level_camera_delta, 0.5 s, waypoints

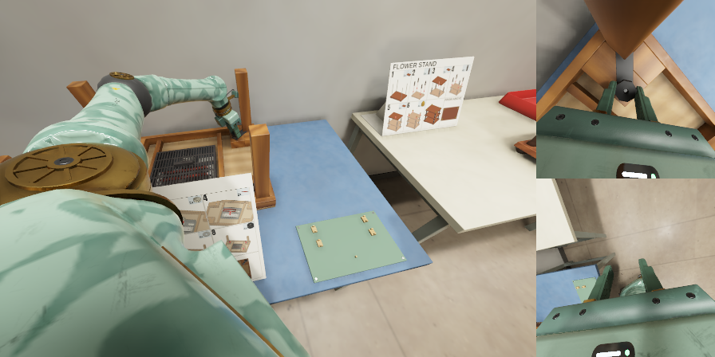R 582 190 -79, 18 98 10, 22 6 -97, 45. L -145 474 662, 19 96 18, 70 -1 -72, 32. Base. Head 48 50. Camera 546, 0 77 64, 100 0 0

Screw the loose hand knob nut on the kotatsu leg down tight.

R500500499 L500500501501602500494 B500500500
